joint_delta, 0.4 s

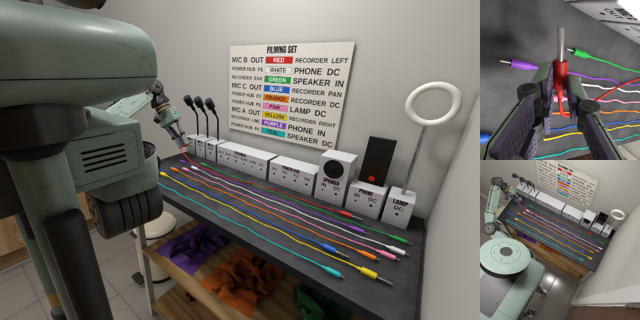R joints -84 92 68 68 -116 -106 -15, 653 371 945, 19 -48 -85, 33 -79 52, 13. Torso joints 584. Base. Camera 59 -414 1252, 73 58 -37, 63 -78 3

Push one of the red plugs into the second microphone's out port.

R536512573407443471706487
